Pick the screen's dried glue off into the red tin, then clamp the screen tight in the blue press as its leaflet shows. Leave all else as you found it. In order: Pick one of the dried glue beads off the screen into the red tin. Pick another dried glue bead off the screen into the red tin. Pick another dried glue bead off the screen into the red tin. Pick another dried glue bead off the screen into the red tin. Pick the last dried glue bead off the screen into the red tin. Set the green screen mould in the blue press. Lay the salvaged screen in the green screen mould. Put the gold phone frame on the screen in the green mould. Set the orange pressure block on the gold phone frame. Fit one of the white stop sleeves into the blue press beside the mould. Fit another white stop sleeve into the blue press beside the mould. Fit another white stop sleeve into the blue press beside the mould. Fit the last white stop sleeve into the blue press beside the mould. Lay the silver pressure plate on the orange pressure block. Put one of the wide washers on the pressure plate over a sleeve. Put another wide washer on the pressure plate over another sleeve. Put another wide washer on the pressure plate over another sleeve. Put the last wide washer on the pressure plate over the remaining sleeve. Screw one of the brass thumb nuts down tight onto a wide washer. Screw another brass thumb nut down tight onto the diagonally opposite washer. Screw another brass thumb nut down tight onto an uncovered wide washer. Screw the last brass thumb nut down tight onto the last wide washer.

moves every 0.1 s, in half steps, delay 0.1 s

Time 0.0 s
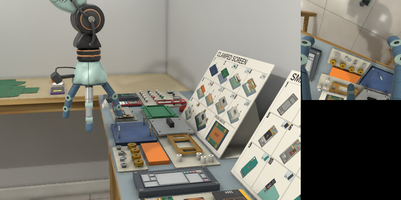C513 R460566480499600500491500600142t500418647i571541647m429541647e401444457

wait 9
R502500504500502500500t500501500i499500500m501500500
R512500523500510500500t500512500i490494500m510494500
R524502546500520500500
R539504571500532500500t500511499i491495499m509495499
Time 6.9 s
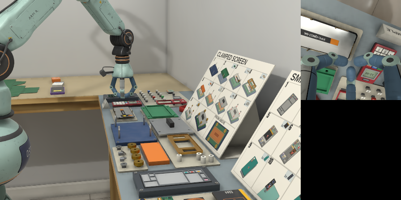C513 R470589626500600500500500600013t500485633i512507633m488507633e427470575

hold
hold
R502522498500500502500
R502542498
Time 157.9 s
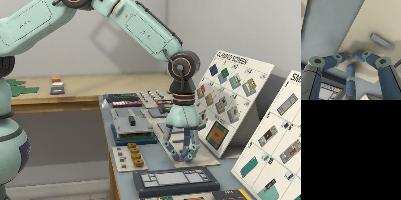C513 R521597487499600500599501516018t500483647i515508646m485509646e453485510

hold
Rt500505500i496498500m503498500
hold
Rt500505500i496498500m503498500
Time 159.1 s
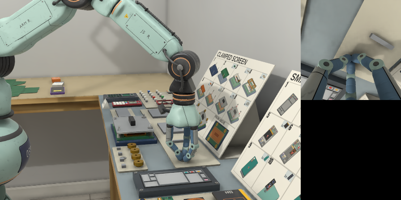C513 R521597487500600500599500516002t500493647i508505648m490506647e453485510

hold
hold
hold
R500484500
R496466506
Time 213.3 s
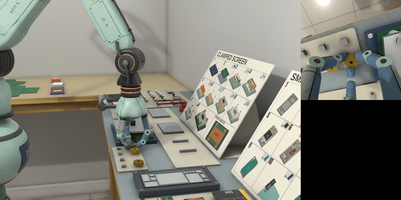C513 R484596511499600500560500580020t500483646i516508646m484510646e436462523

hold
R500496500
R500484502500498500500
R498470504500490500500
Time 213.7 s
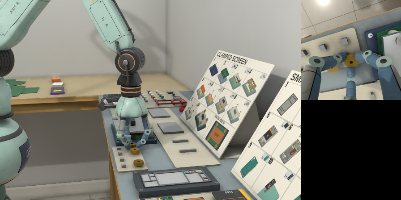C513 R484596511499600500559500580020t500483646i516508646m484510646e436462523

R493468513500462500500
R486474523500432500500t500508496i489496495m510493494
R484478529500416500500t500509496i488496495m511492494
R482478529500410500500t500510496i486495494m513491493
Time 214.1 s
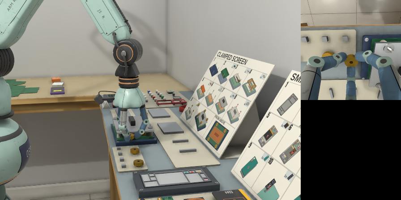C513 R482590515500600500528500596020t500482646i516509646m484510646e431458524

R482478529500410502500t500511495i485493493m515491492
R482478531500410502500t500512494i485492491m516491491
R484478531500408500500
R482480531502406500500i485492492
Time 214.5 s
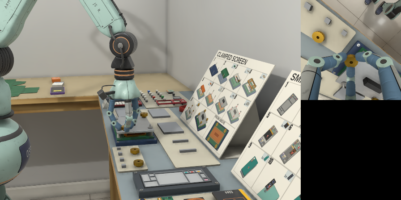C513 R478585521499600500461500592020t500483646i515509646m483509646e426455528

R482480529502408500500
R482480529500412500500
R484490525500424500500
R488502521500438500500
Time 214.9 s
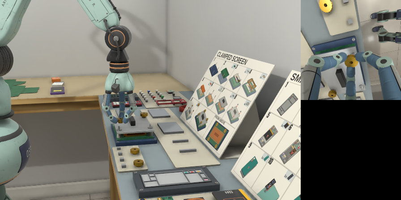C513 R475581527500600500413500549020t500483646i515509646m484509646e420451530

R495510512500466500500
R500512504502488500500
R500508500
R500504498
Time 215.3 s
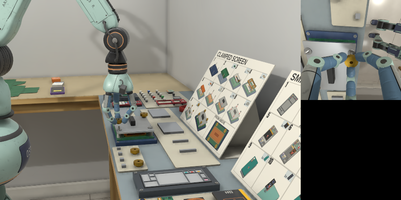C513 R473583529499600501404499528020t500483646i515509646m484509646e420451531

hold
hold
R500502500498500500500
R502504498
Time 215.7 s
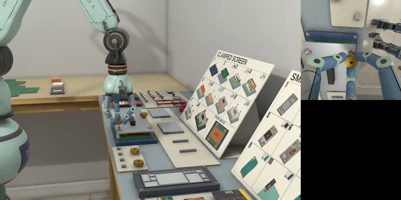C513 R473583529500600501404499528020t500483646i515509646m484509646e420451531

hold
R500504498
R500508500
R500510500
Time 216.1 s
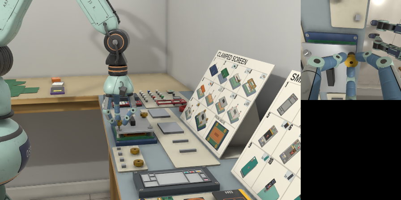C513 R474584529499600500404500528020t500483646i515509646m484509646e421452531

R500506500
hold
R500500500t500511495m517491491
hold
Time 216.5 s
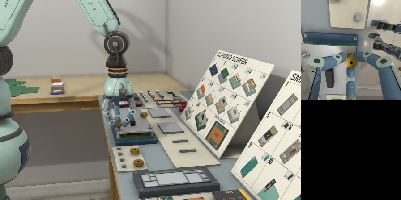C513 R474585529500600500404500528020t500483646i515509646m484510646e422452531

hold
R500504500
R500506500500508500500
R500506500500548500500
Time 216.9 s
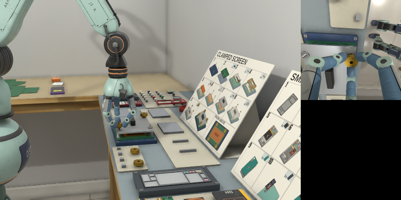C513 R474586529500600500404500529020t500483646i516509646m484510646e422453531

R500502500500592500500
R500500500500614500500
R500500500500620500500
R500500500498620500500i483494492m516489491
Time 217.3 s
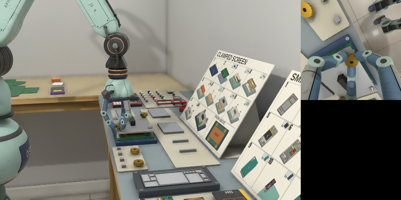C513 R473586529499600500443500582020t500483646i516508646m485511646e423453531

R500500500498620500500
R502500500500618498500
R502500500500618498500
R502500500500620500500i482495491m514489491
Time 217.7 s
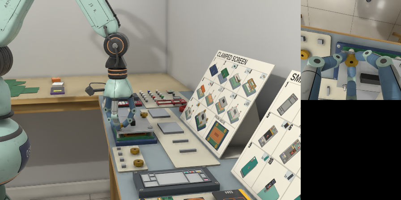C513 R473586529500600500528501596020t500483646i517508646m485510646e423453531

R502500500500618500500
R502500500500618498500
R502500500500620498500
R502500500500620500500
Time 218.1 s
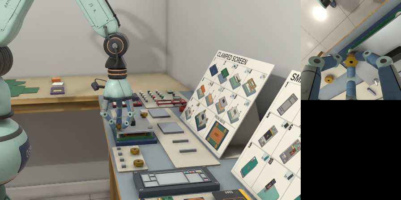C513 R473586529499600500592501539020t500482646i516508646m485510646e423453531

R502500500500618500500
R502500498498620500500
R502500498498620498500i483496492
R502500498500620498500
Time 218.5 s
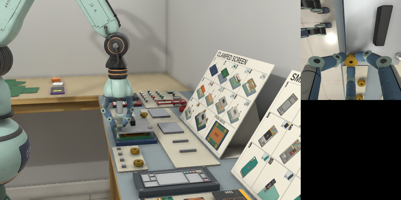C513 R473586529499600499589501454020t500482646i516508646m484509646e423453531

R502500498500618498500
R500500498500620500500
R500500498500620500500
R500500498500618500500
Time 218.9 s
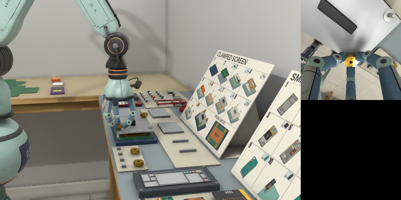C513 R473586529499600500521500402020t500482646i516508646m484509646e423453531

R500500498498618500500
R498500500498618500500
R498500500498618498500
R498500500500620498500
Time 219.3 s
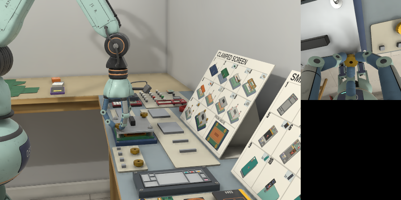C513 R473586529499600500438499422020t500482646i516509646m484509646e423453531

R498500500500612500500
R498500500500570500500
hold
hold
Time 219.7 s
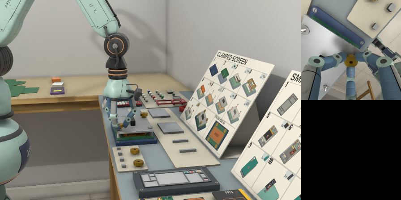C513 R473586529500600500403500475020t500482646i516509646m484509646e423453531

hold
R498500502500496500500t500506498i491498497m508494496
R498500502500484500500t500499500i499500500m501500500
R498500502500444502500t500498500i502501500m498501500
R498500500500404502500t500497500i503502500m497502500
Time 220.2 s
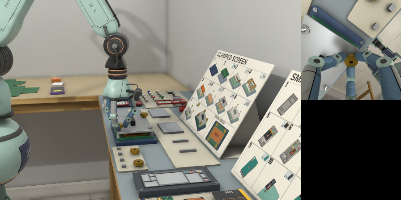C513 R473586529500600500404500471021t500481647i516509646m483509646e423453531

R500500500500386500500i502501499
R500500500500382500500
R500500500500382500500
R500500500500382502500t500499500
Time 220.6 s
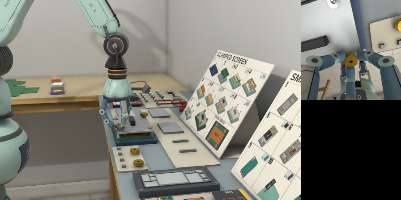C513 R473586529499600499453499412027t500478647i519511646m481511646e423453531

R500500500500384502500i501501501
R502500500502384500500t500499500
R500500500502382500500t500499500
R500500500500382502500
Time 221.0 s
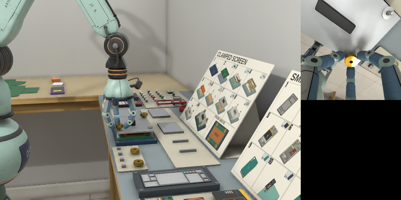C513 R473586529499600500538500407029t500477647i520511646m480511646e423453531

R500500500500382502500m499501501
R500500500500382500500
R500500500500382500500
R500500500500382502500
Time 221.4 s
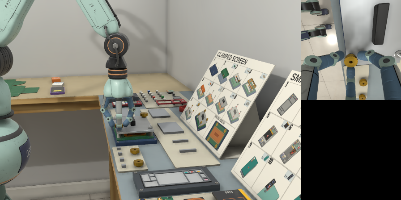C513 R473586529499600499595500470030t500477647i520512647m480512647e423453531

R500500500500382502500
R500500500502384500500
R500500500502382500500
R500500500500382500500
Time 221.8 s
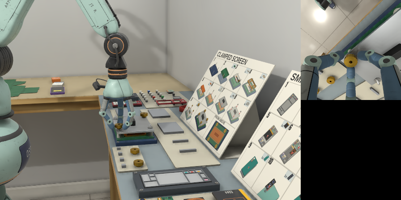C513 R473586529499600500584501554030t500477647i520512647m480512647e423453531

R500500500500382500500
R500500500500382502500
R500500500500384502500
R500500500500382500500
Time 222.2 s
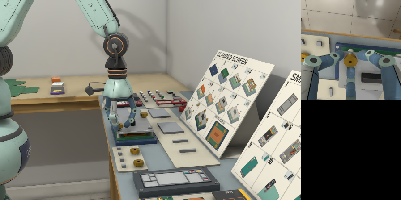C513 R473586529499600500513500599030t500477647i520512647m480512647e423453531

R500500500500382500500
R500500500500382500500t500505500i496497500m505497500
R500500500500382500500
R500500500500390500500t500505500i496497500m505497500
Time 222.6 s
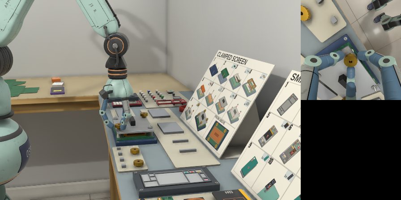C513 R473586529499600500432500573029t500478647i519511647m480511647e423453531

R500500500500432500500t500500499i499500500m505497500
R500500500500474500500t500504498i496498498m505498497
Rt500509496i490494495m511496494
Rt500511496i488492493m513495493
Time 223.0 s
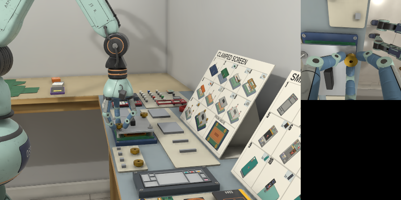C513 R473586529499600500404500528023t500480646i517510647m483508648e423453531

R500500500500508500500t500509496
R498500500500548500500t500509496i488492493m514495493
R498500500500594500500t500510496i487491493m515494493
R498500500500616500500t500511495i486491492m515494492
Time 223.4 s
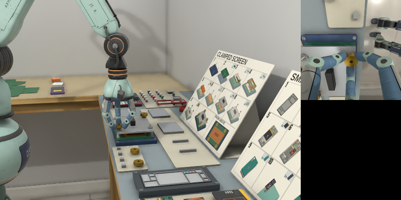C513 R473587529500600500409500542020t500482646i516509646m484508646e423453531

R498500500500620500500t500512494i484491491m516493491
R498500500500620500500t500513494m517493491
R498498500500620500500
R498498500500618500500i484490491
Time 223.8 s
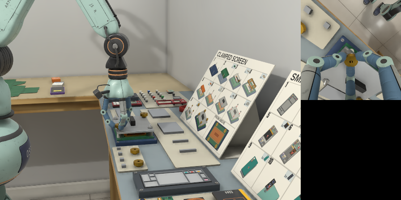C513 R473587529500600500473500596020t500482646i516509646m485508646e423453531

R498500500500618500500
R498500502500620500500
R498498502500620500500
R498498502498620500500
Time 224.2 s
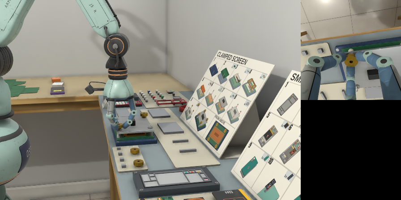C513 R473587529499600500557501582020t500482646i516509646m485508646e423453531

R498500502498620500500
R500500502500620498500
R500498502500620498500
R500498502500620498500
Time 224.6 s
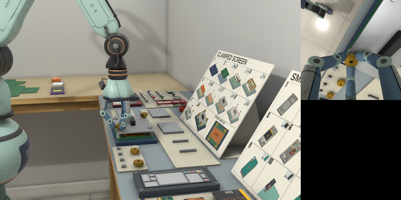C513 R473587529499600499600501508020t500482646i516509646m485508646e423453531

R500500502500618500500
R502498502500618500500
R502498502500618498500
R502500502500618498500
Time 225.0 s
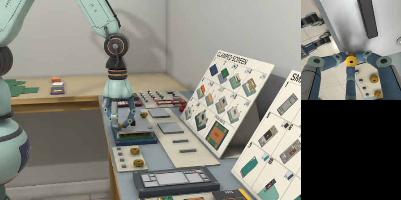C513 R473587529499600500569501428020t500482646i516509646m485508646e423453531

R502498500500620498500
R502498500498620500500
R502500500498620500500
R502500500500618498500
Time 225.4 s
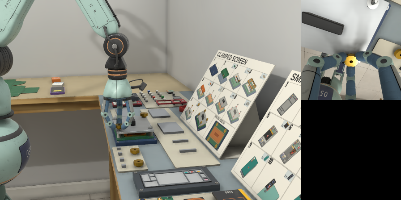C513 R473587529499600500487500401020t500482646i517509646m485508646e423453531

R502498498500620498500
R500498498500618500500
R500500498500610500500t500512495i483491491m517494491
R500500498500568500500
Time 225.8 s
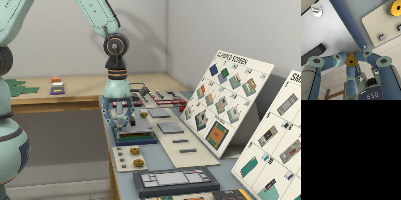C513 R473587529499600500415499447020t500482646i516509646m485508646e423453531

R500498498498524500500
hold
R500500498500500500500
hold
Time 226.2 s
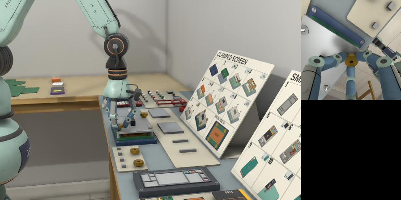C513 R473587529499600500403499475020t500482646i516509646m485509646e423453531

hold
R498498498500494500500t500509496i487492493m513495494
R498498498500484500500t500503499i495497498m505498498
R500500498500446500500t500499500i501500500m499501500
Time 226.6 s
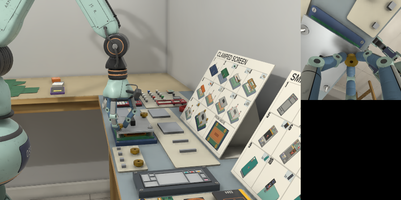C513 R473587529500600500403500474020t500482646i516509646m485509646e423453531

R500500498500404500500t500497500i503501500m498502500
R500500500500384502500t500496500i504501500m498503500
R500500500500382502500i503501500
R500500500500382500500
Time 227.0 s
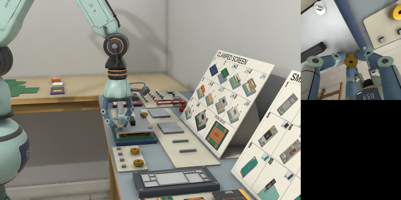C513 R473587529499600500434499425026t500479646i519511646m482510647e423453531

R498500500500382500500m499501500
R498500500500380500500t500499500m499501500
R500500500500384502500
R502500500500382502500m499500500
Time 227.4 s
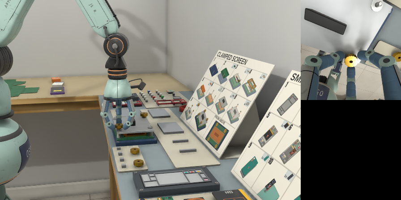C513 R473587529500600499516500401029t500477647i520511647m481512647e423453531

R500500500502380502500
R500500500502382500500
R500500500500382500500
R500500500500382500500
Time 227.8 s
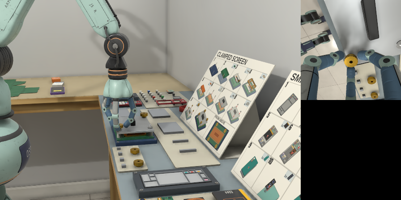C513 R473587529499600500586501449030t500477647i520512647m480512647e423453531

R500500500500382502500
R500500500500382502500
R500500500500382500500
R500500500500382500500
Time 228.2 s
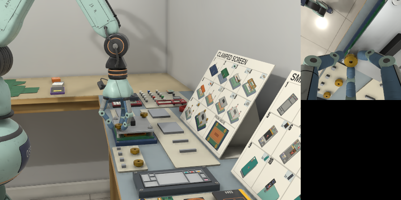C513 R473587529499600499594501534030t500477647i520512647m480512647e423453531

R500500500500382500500
R500500500500382502500
R500500500500384502500
R500500500500384500500
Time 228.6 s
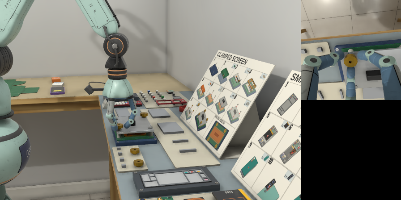C513 R473587529499600499533501594030t500477647i520512647m480512647e423453531

R500500500500380500500
R500500500500382500500
R500500500500382502500t500505500i496498500m505497500
R500500500500382502500
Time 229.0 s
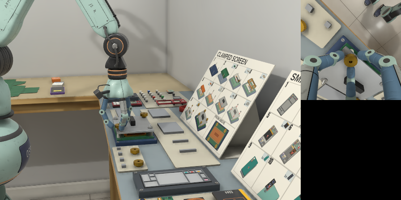C513 R473587529500600500449500586030t500477647i520512647m480512647e423453531

R500500500500390500500t500505500i495498500m505497500
R500500500500432500500t500501500i495497500m505497500
R500500500500474500500t500504498i496497498m505498497
Rt500509496i491494495m512495494
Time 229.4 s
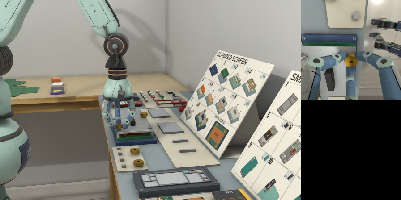C513 R473587529500600499405500530023t500480647i517510647m483508648e423453531

Rt500513494i485490491m518493490
R500500500500510500500t500513494i485490491m518493490
R498500500500550500500
R498498498500592500500i485490491
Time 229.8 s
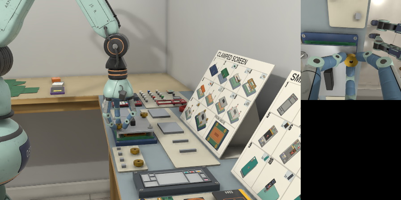C513 R473587529500600499405500531020t500482646i516510647m485508646e423453531

R498498498500614500500
R498498500500620500500m517493491
R498498500500620500500
R498500500500618500500
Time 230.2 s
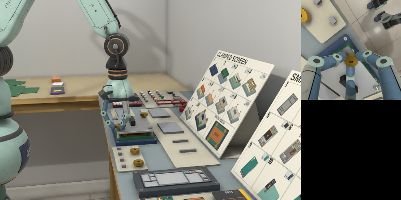C513 R473587529499600500453500588020t500482646i516509646m485508646e423453531

R498498500500620500500
R498498500500620500500
R498500500500620500500
R498498502498620500500
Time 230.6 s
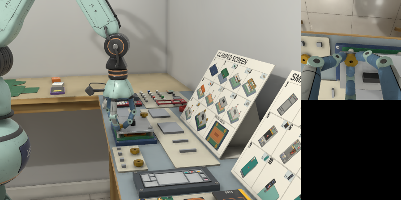C513 R473587529499600500538500593020t500482646i516509646m485508646e423453531

R498498502498618500500
R498498502500620498500
R500498502500620498500
R500498502500620500500
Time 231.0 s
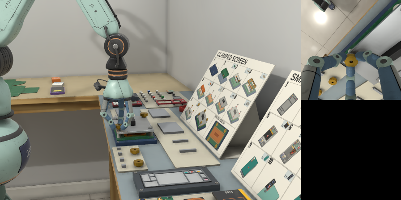C513 R473587529499600499596501529020t500482646i516509646m485508646e423453531

R500498502500618500500
R500498502500618498500
R500498502500618498500
R502498502500618498500
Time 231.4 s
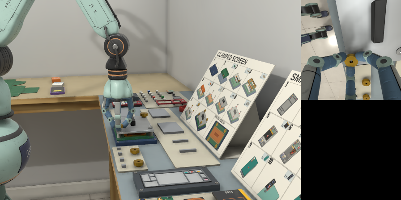C513 R473587529499600500583501444020t500482646i516509646m485508646e423453531

R502498502500618500500
R502498500500618500500
R502498500498618500500
R502498500498618498500
